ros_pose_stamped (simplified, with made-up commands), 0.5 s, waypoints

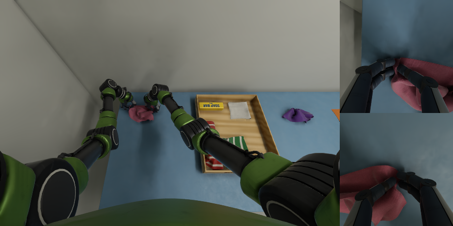R 612 116 16, 0 -3 -100, -21 -98 3, 2, tips 0 -9 143, 12 9 145, -12 11 146. L 630 284 15, 0 3 -100, 13 -99 -3, 4, tips 0 10 143, 12 -11 146, -12 -11 145. Base. Head 0 60. Camera 99 1 866, 49 0 -87, 0 -100 0
right_pose: {position: {x: 0.6115, y: 0.1155, z: 0.0157}, orientation: {x: 0.994, y: -0.106, z: 0.002, w: 0.016}}
right_gripper: {position: 0.0022}
right_thumb: {thumb_x: 0.0000, thumb_y: -0.0090, thumb_z: 0.1433}
right_index: {index_x: 0.0115, index_y: 0.0092, index_z: 0.1451}
right_middle: {middle_x: -0.0115, middle_y: 0.0114, middle_z: 0.1458}
left_pose: {position: {x: 0.6300, y: 0.2838, z: 0.0152}, orientation: {x: -0.998, y: -0.064, z: -0.002, w: 0.017}}
left_gripper: {position: 0.0036}
left_thumb: {thumb_x: 0.0000, thumb_y: 0.0097, thumb_z: 0.1434}
left_index: {index_x: 0.0115, index_y: -0.0112, index_z: 0.1455}
left_middle: {middle_x: -0.0115, middle_y: -0.0109, middle_z: 0.1454}
base: {forward: 0.0000, left: 0.0000, turn_left: 0.000}
head: {pan: -0.001, tilt: 1.052}

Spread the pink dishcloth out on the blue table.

right_pose: {position: {x: 0.6104, y: 0.1144, z: 0.0336}, orientation: {x: 0.995, y: -0.103, z: 0.001, w: 0.017}}
right_gripper: {position: 0.0213}
right_thumb: {thumb_x: 0.0000, thumb_y: -0.0196, thumb_z: 0.1456}
right_index: {index_x: 0.0115, index_y: 0.0182, index_z: 0.1465}
right_middle: {middle_x: -0.0115, middle_y: 0.0182, middle_z: 0.1467}
left_pose: {position: {x: 0.6292, y: 0.2798, z: 0.0112}, orientation: {x: -0.997, y: -0.064, z: 0.003, w: 0.029}}
left_gripper: {position: 0.0049}
left_thumb: {thumb_x: 0.0000, thumb_y: 0.0098, thumb_z: 0.1440}
left_index: {index_x: 0.0115, index_y: -0.0101, index_z: 0.1454}
left_middle: {middle_x: -0.0115, middle_y: -0.0106, middle_z: 0.1457}
base: {forward: 0.0000, left: 0.0002, turn_left: 0.000}
head: {pan: -0.002, tilt: 1.051}
